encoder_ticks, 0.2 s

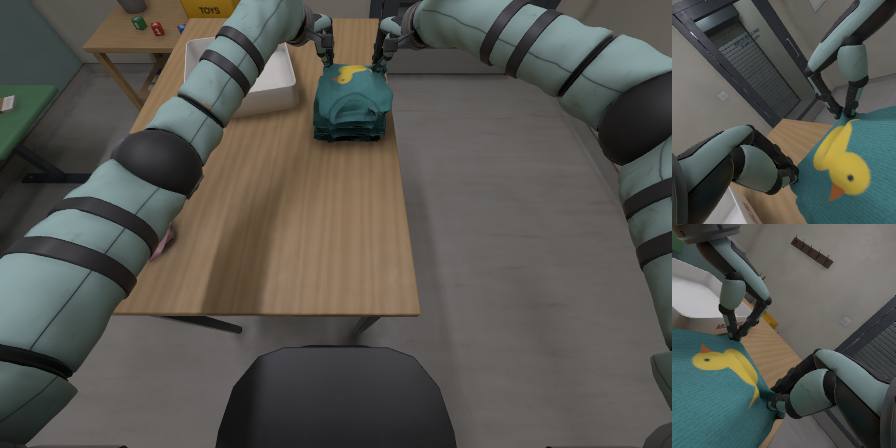R joints 97 43 -73 62 85 -45 44, 763 -91 915, 19 20 -96, 93 29 25, 0, tips 13 30 105, 18 43 106, 4 43 107. L joints 87 17 -25 47 57 -66 32, 775 17 915, 19 -21 -96, -92 31 -25, 0, tips 12 -34 104, 18 -37 104, 3 -40 106. Torso joints 151. Base. Head 0 48. Camera 200 0 1240, 46 0 -89, 0 -100 0
3152,2538,1214,2749,3016,1536,2545,0,13,30,105,18,43,106,4,43,107,3034,2242,1761,2584,2694,1301,2415,0,12,-34,104,18,-37,104,3,-40,106,151,0,0,2048,2049,2593

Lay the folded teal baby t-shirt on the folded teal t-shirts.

3153,2519,1219,2714,3032,1536,2516,0,18,68,83,14,18,92,5,28,97,3036,2244,1763,2576,2697,1306,2406,0,18,-67,84,14,-17,90,5,-25,97,151,0,0,2048,2049,2593
